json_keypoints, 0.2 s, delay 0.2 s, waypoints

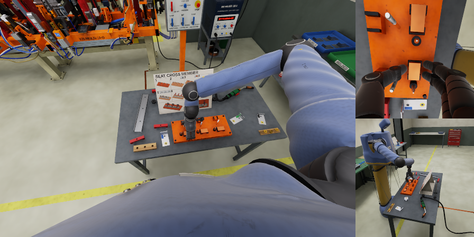R 491 -140 49, -1 -1 -100, -100 -1 1, 38, tips 0 -31 177, 15 29 178, -15 30 179. Base. Head -8 58. Camera 125 -15 843, 52 -7 -85, -14 -99 0
{"arm": {"points": [493.0, -138.2, 169.5, 520.4, -139.3, 49.1, 462.3, -139.8, 49.9], "thumb": [0.0, -31.0, 176.7], "index": [15.2, 29.4, 178.2], "middle": [-15.2, 29.6, 178.7]}, "base": [0.0, 0.0, 0.000], "head": [-0.139, 1.013]}

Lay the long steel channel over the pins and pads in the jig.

{"arm": {"points": [493.4, -138.3, 193.1, 533.0, -139.3, 72.6, 450.4, -140.0, 73.8], "thumb": [0.0, -47.0, 176.7], "index": [15.2, 45.4, 178.2], "middle": [-15.2, 45.6, 177.7]}, "base": [0.0, -0.1, -0.001], "head": [-0.124, 1.008]}
